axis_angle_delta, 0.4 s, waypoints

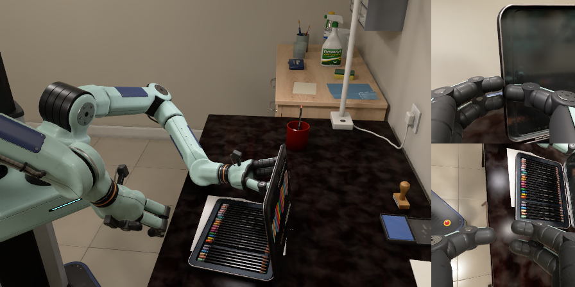R 452 236 150, -15 51 -85, 79 58 21, 20, tips 0 -22 159, 15 20 160, -15 20 160. L 474 671 119, 88 43 21, 45 -89 -4, 0, tips 0 13 159, 15 -8 159, -15 -8 161. Camera 1155 -83 785, -70 52 -48, 60 80 -2

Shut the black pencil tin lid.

right position: 0.0 0.0 0.0; gripper: 2.1; thumb: 0.0 0.0 0.0; index: 0.0 0.0 0.0; middle: 0.0 0.0 0.0
left position: 0.0 0.0 0.0; rotation: -0.86 0.48 -0.18 0.1; gripper: 1.1; thumb: 0.0 0.5 0.0; index: 0.0 -0.7 0.1; middle: 0.0 -0.8 0.0
